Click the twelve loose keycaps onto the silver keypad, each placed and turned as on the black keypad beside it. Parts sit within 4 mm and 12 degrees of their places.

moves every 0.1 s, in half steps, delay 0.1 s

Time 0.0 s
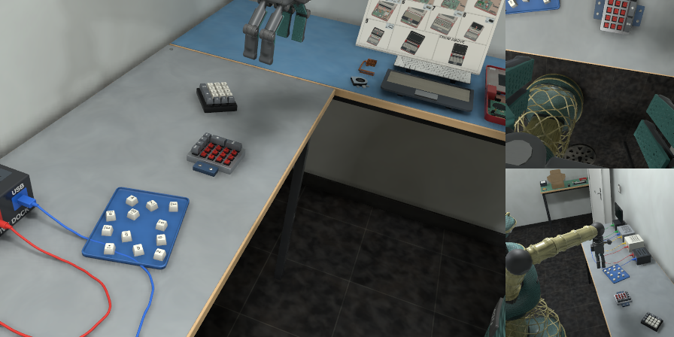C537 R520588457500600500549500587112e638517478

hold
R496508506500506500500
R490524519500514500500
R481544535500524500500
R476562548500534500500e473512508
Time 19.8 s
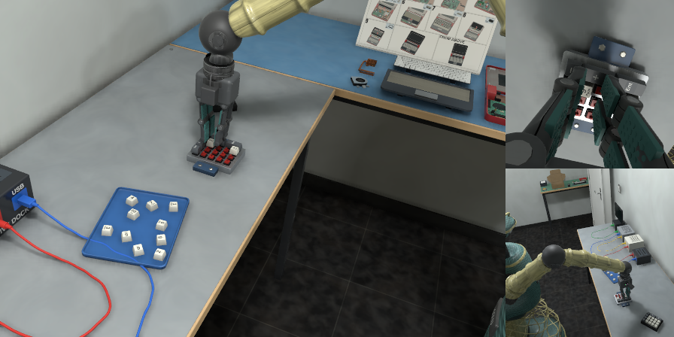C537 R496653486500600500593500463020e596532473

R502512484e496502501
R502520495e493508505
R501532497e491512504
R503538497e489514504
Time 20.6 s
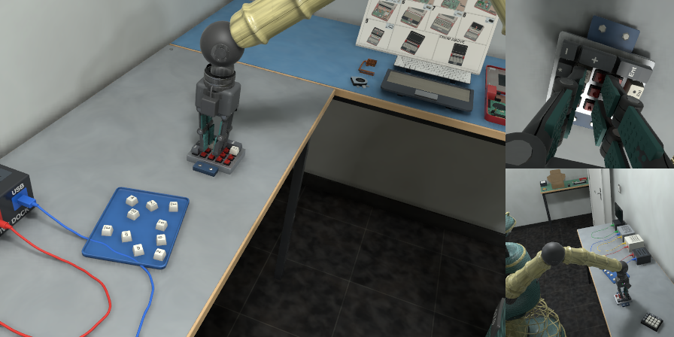C537 R496656482498600503593503464020e595531471

R500468496
R485460482495498498500e506496500
R472468461497494499500e488500492
R456488435499490498500e465504475
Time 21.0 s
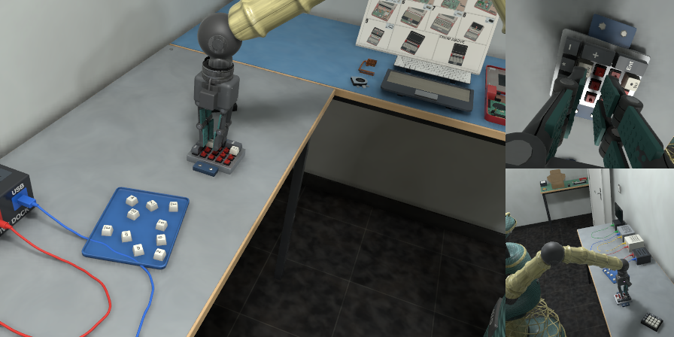C537 R494650479499600500594501465020e595530469

R440496416499486498500e449508462
R430500402500484500500e442514454
R428502395500484500500e436518450
R424506392498482501500e434522446
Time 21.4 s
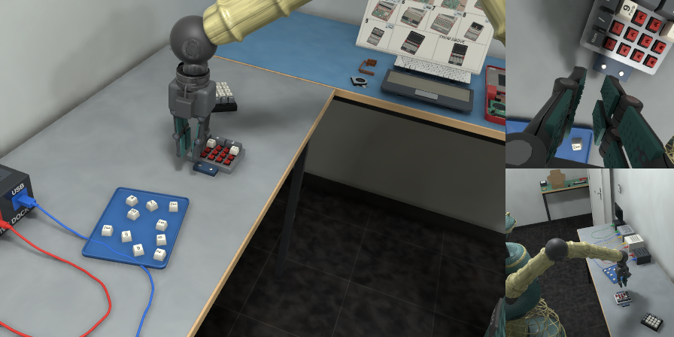C537 R480650460500600500597500475020e582533459

R423508395498482501500e434526446
R425510394501482502500e434532444
R426512396501484502500e438534445
R433514404499484503500e441536448
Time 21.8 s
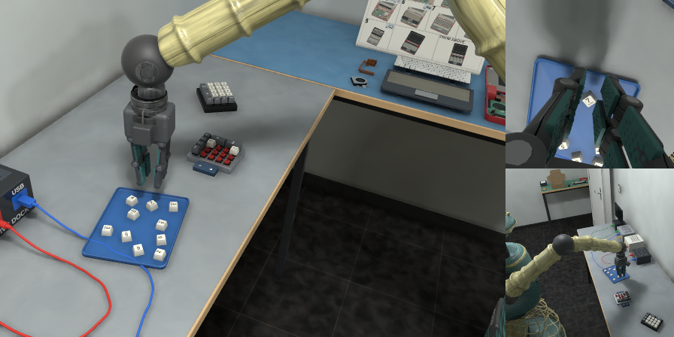C537 R466651440501600500599499487020e571537450

R444516421498486501500e451534455
R461516444500490500500e466528466
R475514462501494502500e477522479
R487508482e490510491
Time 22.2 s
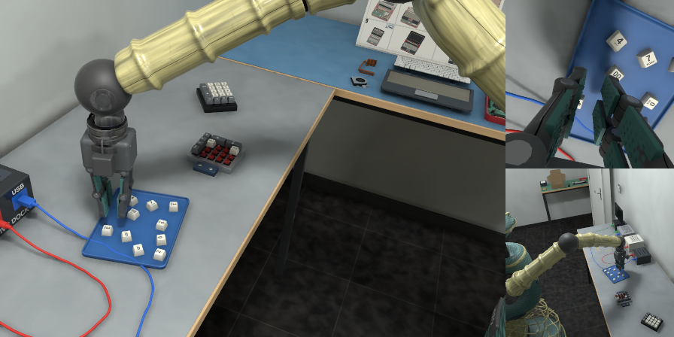C537 R453654423501600500600499497020e560545440

R496502495
hold
hold
R500512500
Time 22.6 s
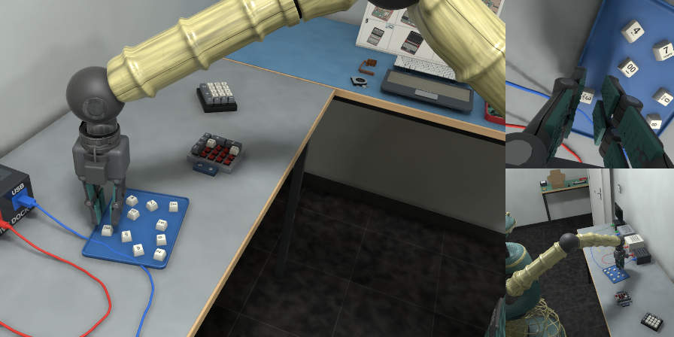C537 R452656420500600500600500498020e558546438

R500524500
R500524500
R500516500
R502506499
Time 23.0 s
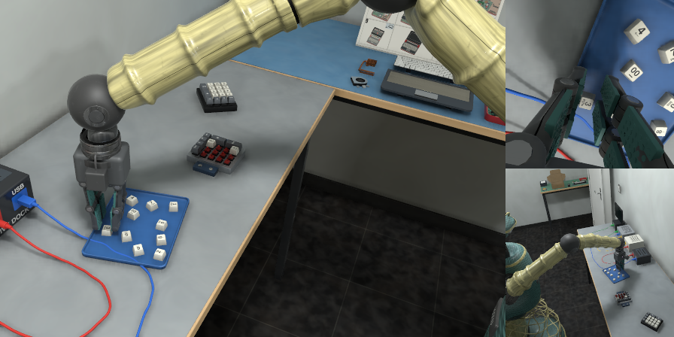C537 R451660420500600500600500498020e557548438

R502502499
hold
hold
R500500500500500500490
hold
